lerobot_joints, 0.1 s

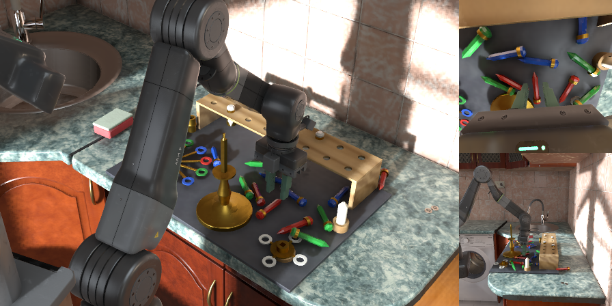R joints 8 42 88 1 53 10, 530 -132 57, -5 2 -100, -32 -95 0, 30. Torso joints 496. Base. Camera -538 -454 996, 74 30 -60, 38 -92 0
{"j1.pos": 8.2, "j2.pos": 41.7, "j3.pos": 88.1, "j4.pos": 0.6, "j5.pos": 52.9, "j6.pos": 10.3, "grip.pos": 27, "t1.pos": 495.9, "forward.pos": 0.0, "left.pos": 0.0, "turn_left.pos": 0.0}

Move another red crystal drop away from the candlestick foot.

{"j1.pos": 8.3, "j2.pos": 42.2, "j3.pos": 88.2, "j4.pos": 0.6, "j5.pos": 52.3, "j6.pos": 10.3, "grip.pos": 27, "t1.pos": 495.8, "forward.pos": 0.0, "left.pos": 0.0, "turn_left.pos": 0.0}
